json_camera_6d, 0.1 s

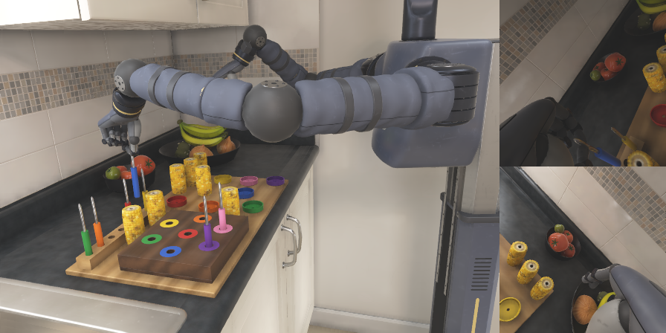R -78 -201 1266, 6 95 30, -100 3 9, 96, tips 15 -12 123, 23 106 124, 6 106 125, -10 40 66, -21 39 60. L -280 -25 923, -1 93 38, 64 30 -71, 0, tips 17 -37 106, 19 -53 108, 7 -44 67, -10 -40 60, -21 -40 54. Base. Camera 437, -6 -95 -31
{"right": {"position": [-0.078, -0.201, 1.266], "rotation": [-0.081, 0.309, -0.948, -0.995, 0.029, 0.094], "gripper": 0.096, "thumb": [0.015, -0.012, 0.123], "index": [0.023, 0.106, 0.124], "middle": [0.006, 0.106, 0.125], "ring": [-0.010, 0.040, 0.066], "little": [-0.021, 0.039, 0.060]}, "left": {"position": [-0.280, -0.025, 0.923], "rotation": [0.772, -0.234, 0.591, 0.635, 0.297, -0.713], "gripper": 0.000, "thumb": [0.017, -0.037, 0.106], "index": [0.019, -0.053, 0.108], "middle": [0.007, -0.044, 0.067], "ring": [-0.010, -0.040, 0.060], "little": [-0.021, -0.040, 0.054]}, "base": [0.000, 0.000, 0.000]}

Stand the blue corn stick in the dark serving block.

{"right": {"position": [-0.078, -0.201, 1.265], "rotation": [-0.081, 0.309, -0.947, -0.995, 0.027, 0.094], "gripper": 0.096, "thumb": [0.015, -0.012, 0.123], "index": [0.023, 0.106, 0.124], "middle": [0.006, 0.106, 0.125], "ring": [-0.010, 0.040, 0.066], "little": [-0.021, 0.039, 0.060]}, "left": {"position": [-0.259, -0.031, 0.880], "rotation": [0.696, -0.251, 0.673, 0.718, 0.265, -0.644], "gripper": 0.000, "thumb": [0.018, -0.040, 0.105], "index": [0.020, -0.050, 0.107], "middle": [0.007, -0.044, 0.065], "ring": [-0.010, -0.040, 0.059], "little": [-0.021, -0.040, 0.053]}, "base": [0.000, 0.000, 0.000]}
